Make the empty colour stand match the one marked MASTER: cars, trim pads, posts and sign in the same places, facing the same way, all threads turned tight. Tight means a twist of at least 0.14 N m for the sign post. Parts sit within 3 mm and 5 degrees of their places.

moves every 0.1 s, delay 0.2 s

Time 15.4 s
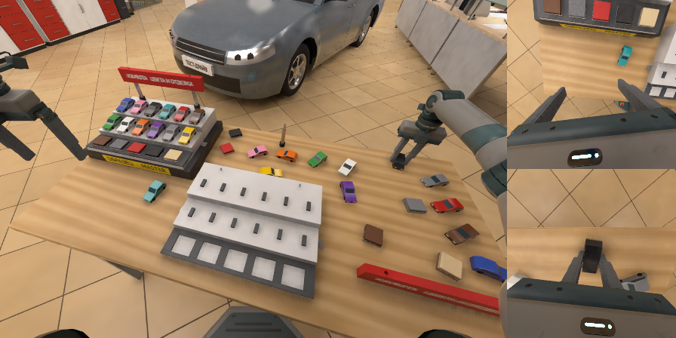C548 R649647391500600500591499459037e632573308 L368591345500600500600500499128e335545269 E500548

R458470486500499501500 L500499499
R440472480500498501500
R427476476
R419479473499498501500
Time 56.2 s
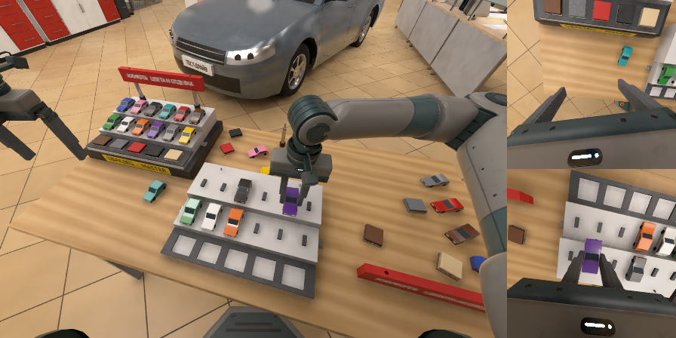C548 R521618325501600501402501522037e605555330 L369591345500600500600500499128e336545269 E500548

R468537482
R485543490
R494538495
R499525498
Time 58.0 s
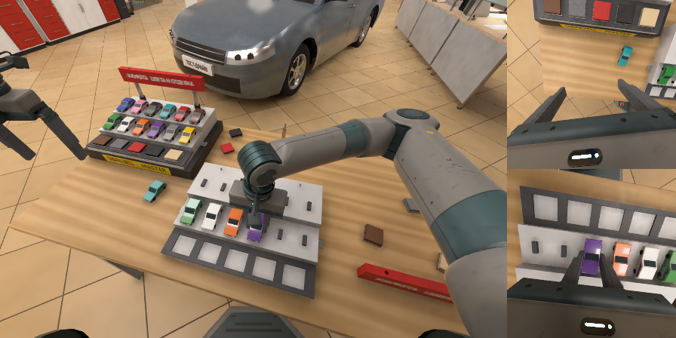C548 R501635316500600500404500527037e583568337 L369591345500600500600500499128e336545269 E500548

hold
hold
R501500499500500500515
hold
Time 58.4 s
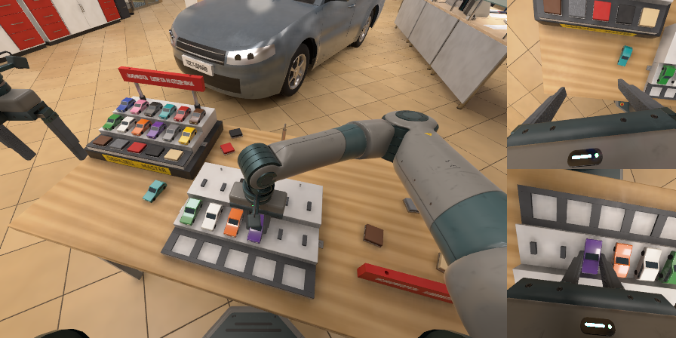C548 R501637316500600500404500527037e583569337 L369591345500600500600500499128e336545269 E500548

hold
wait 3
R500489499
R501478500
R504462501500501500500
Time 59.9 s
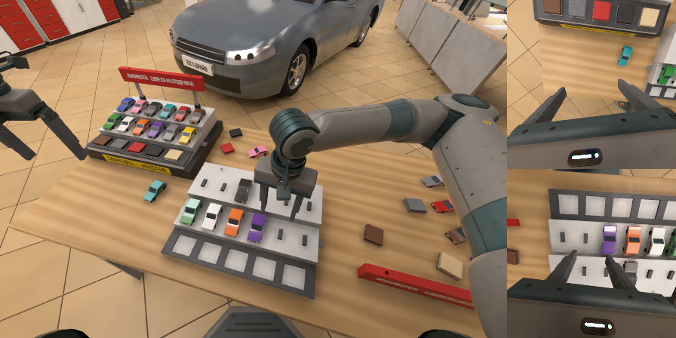C548 R518621321500600500407500538070e603558331 L369591345500600500600500499128e336545269 E500548

R590503525500517499500e575495438
R590504525500517499500
R590504526500517499500
R590505526501518500500
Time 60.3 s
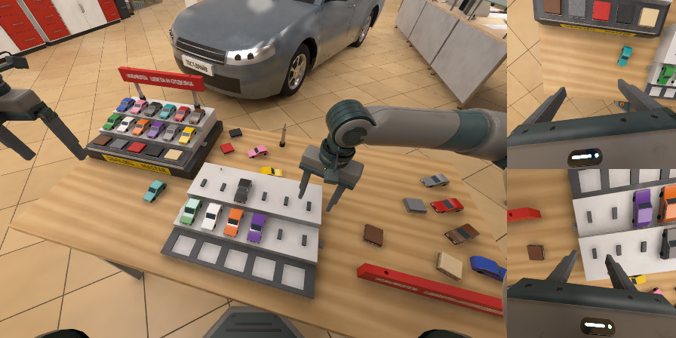C548 R546622329499600500417500555070e629558313 L368591345500600500600500499128e336545269 E500548

R590507526501518499500
R591508525501518499500
R590509525500517499500e528498452
R590509526500517499500e523496458
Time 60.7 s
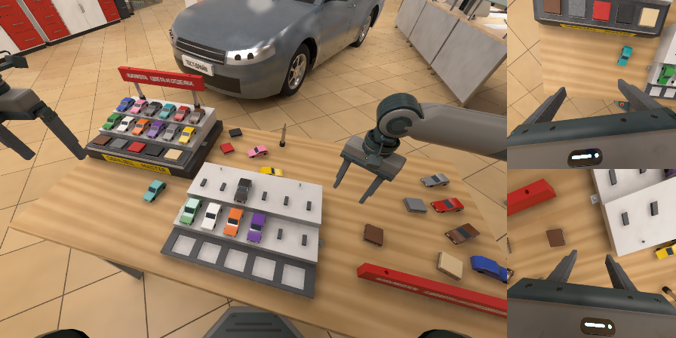C548 R574623337499600500429500570070e647556293 L368591345500600500600500499128e335545269 E500548

R590509526501517499500e516496467
R590510526501518499500
R590509526501518499500
R589510526501518499500
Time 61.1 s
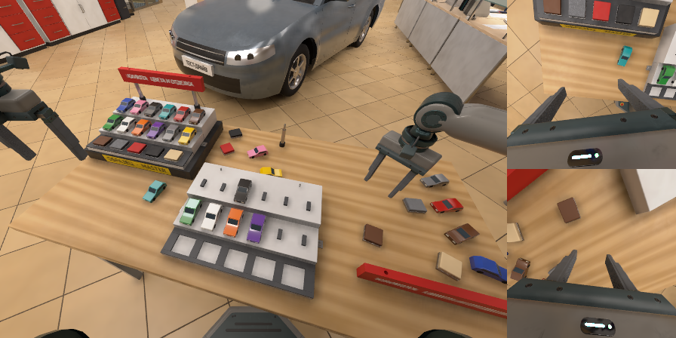C548 R602626346499600499443500582070e655556279 L368591345500600500600500499128e335545269 E500548

R589509526501518499500
R589510526501517499500
R588509526501517499500
R584509525501516499500e493502517
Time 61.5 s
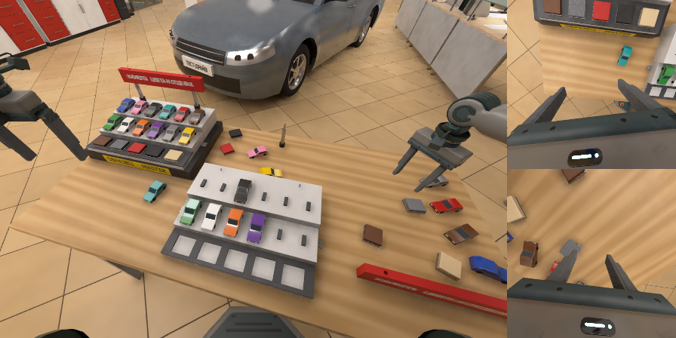C548 R631630354499600499460500592070e657557273 L368592345500600500600500499128e335545269 E500548

R577508523501515499500
R562506519501513498500
R546503515501510498500
R527502509
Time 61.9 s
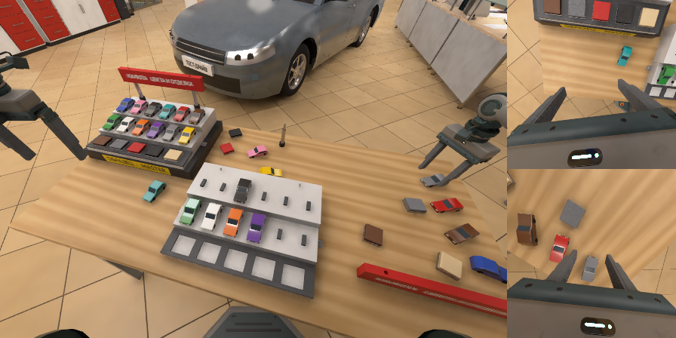C548 R658633361498600499477500597070e655557277 L368591345500600500600500499128e335545269 E500548

hold
hold
hold
hold
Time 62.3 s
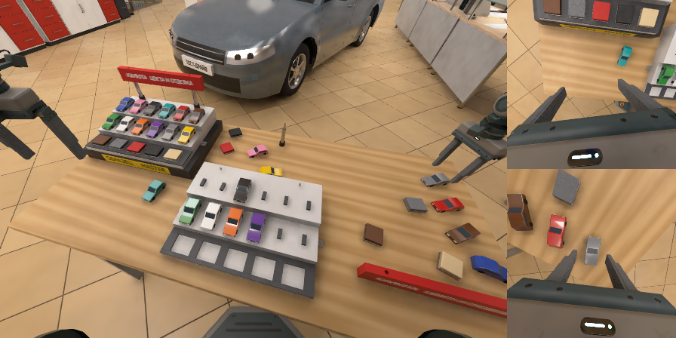C548 R670633364499600500486500599070e653557281 L368590345500600500600500499128e335544269 E500548

hold
hold
R499499500
R498498500
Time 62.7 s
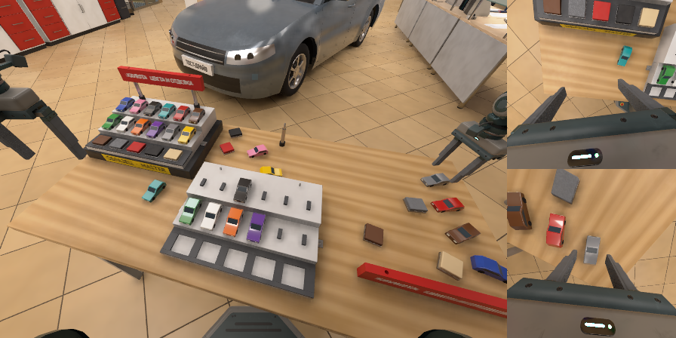C548 R670633365500600500486500599070e653557281 L368590345500600500600500499128e335544269 E500548

hold
hold
hold
R500499499
hold
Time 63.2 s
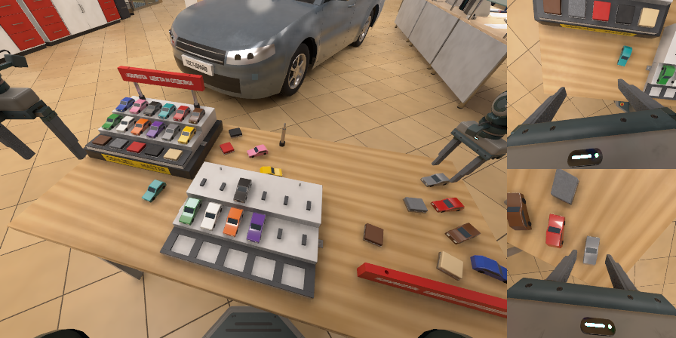C548 R670633365500600500486500599070e653557281 L368590345500600500600500499128e335544269 E500548

hold
R500505499
R500513499
R500523499500501500500
R500530499
R500530499
R500525499
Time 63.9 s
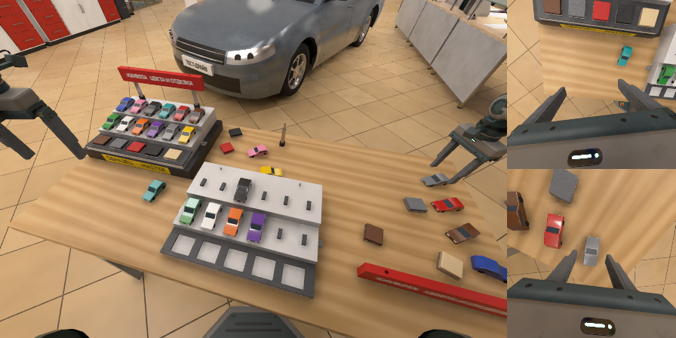C548 R670637365500600500486500599070e653559282 L368590345500600500600500499128e335544269 E500548

R500515499
hold
hold
R499500499
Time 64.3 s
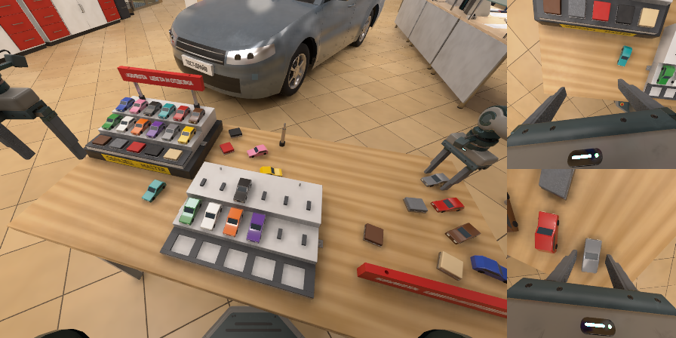C548 R670645365500600500487500599070e652562283 L368590345500600500600500499128e335544269 E500548

hold
hold
hold
R500499499500500500460
R500499499500500500460
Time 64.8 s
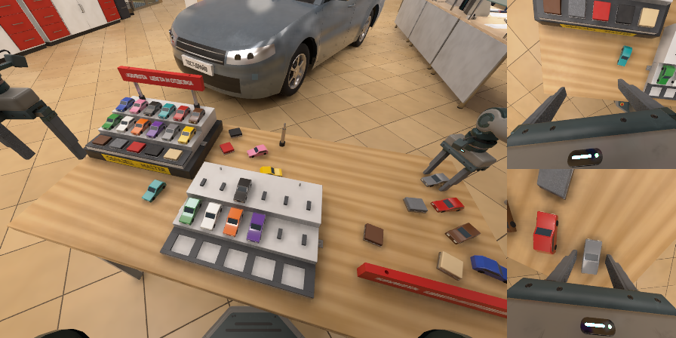C548 R670646365500600500487500599070e652563283 L368590345500600500600500499128e335544269 E500548

R500498499500500500460
R500498500500500500462
hold
hold
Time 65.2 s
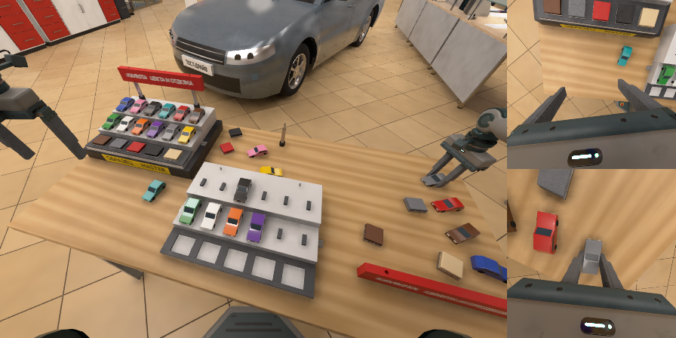C548 R670646365500600500487500599037e652563283 L368590345500600500600500499128e335544269 E500548

hold
R497490498500499500500
R491482496500498500500
R476474490500495500500
R459472484500491500500e511484479
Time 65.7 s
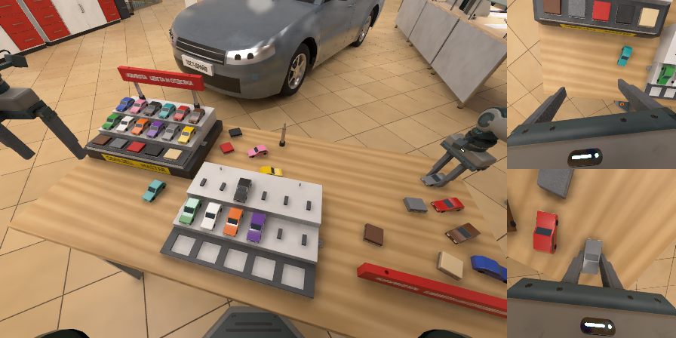C548 R670646365500600500487500599037e652562283 L368590345500600500600500499128e335544269 E500548

R441475477500487500500
R428479472500484501500
R420483469499483501500
R417484468499482501500
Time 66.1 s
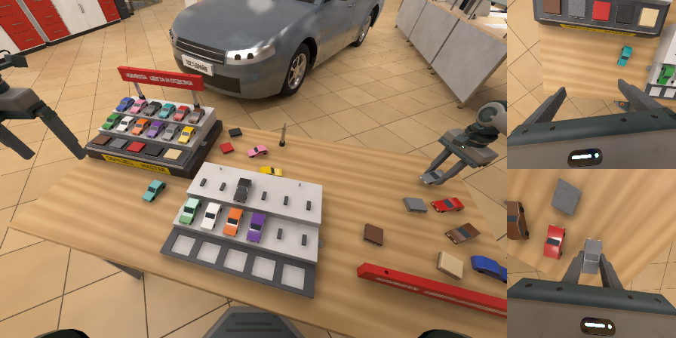C548 R659638362501600501479500598037e655558277 L368590345500600500600500499128e335544269 E500548

R416485468499482501500
R416485467499482501500
R416485467499481501500e498497506
R416485467499481501500e494497515
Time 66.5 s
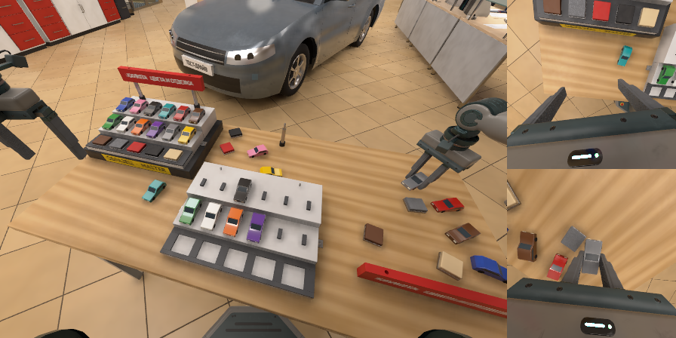C548 R634633353501600501461500592037e658557271 L368591345500600500600500499128e335545269 E500548

R416485467499481501500e491497522
R416485467499482501500
R416485467499482501500
R416485468499482501500
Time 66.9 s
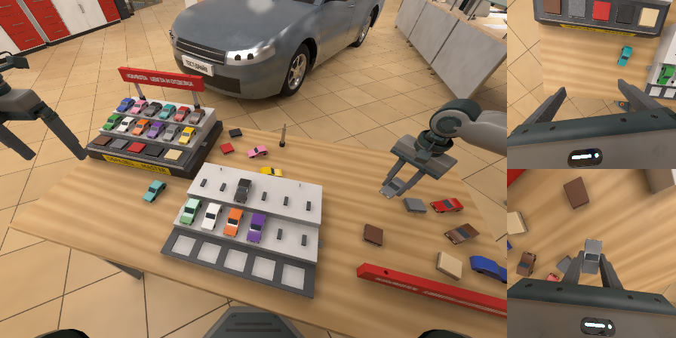C548 R608629344501600501443500582037e657556274 L368591345500600500600500499128e335545269 E500548

R416485468499481501500
R416486468499481501500e466500556
R416486467499481501500e458500561
R416487467499481501500e450499565
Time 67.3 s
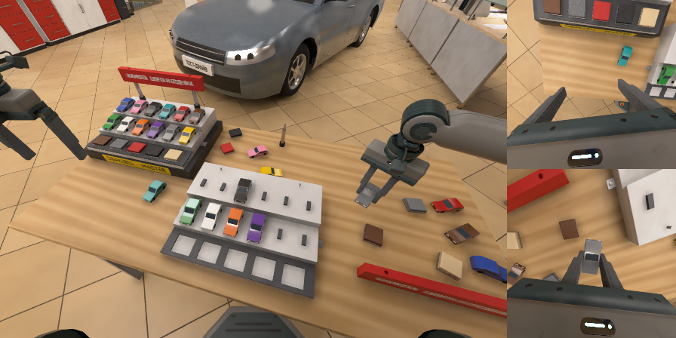C548 R582624334501600501428500569037e651556286 L368591345500600500600500499128e335545269 E500548

R416488467499481501500e440498568
R416489468499481501500
R417490467499482500500
R419491468500482500500
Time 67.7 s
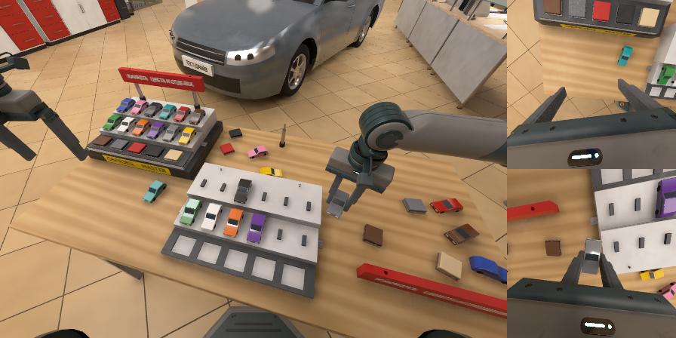C548 R555621325500600500415500553037e637557306 L368592345500600500600500499128e335545269 E500548

R427496471500484501500
R438505475500486501500
R457522482500490501500
R473537488
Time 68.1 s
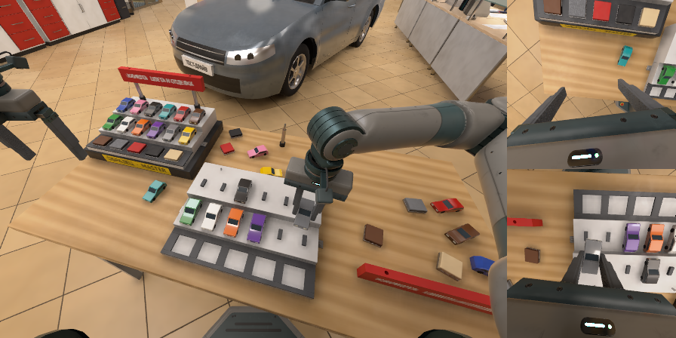C548 R529618316501600500407501536037e612555326 L369591345500600500600500499128e336545269 E500548

R487542493500497501500
R495537496
R499524498
hold
